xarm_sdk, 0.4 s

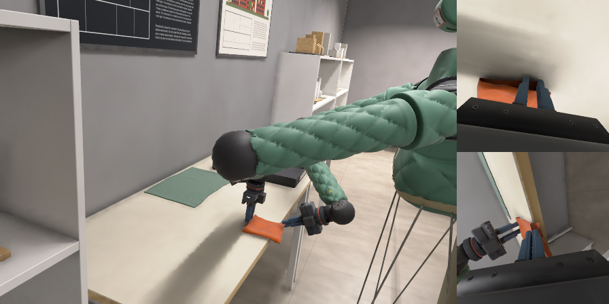R 493 46 19, 89 5 -45, -45 4 -89, 2. L 632 73 14, 7 0 -100, 1 -100 0, 17. Base. Camera 246 1229 618, 38 -88 -28, -91 -42 8
right.set_servo_cartesian([493.2, 45.6, 18.9, -116.8, 3.2, -88.4])
right.set_gripper_position(15)
left.set_servo_cartesian([632.0, 72.9, 14.5, -179.9, -4.0, 0.7])
left.set_gripper_position(130)
base.move(0.0, 0.0, 0.0)

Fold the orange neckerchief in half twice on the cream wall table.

right.set_servo_cartesian([501.2, 37.8, 34.1, -116.8, 3.2, -88.4])
right.set_gripper_position(2)
left.set_servo_cartesian([631.9, 72.9, 13.0, -179.9, -4.0, 0.7])
base.move(0.0, -0.1, 0.0)
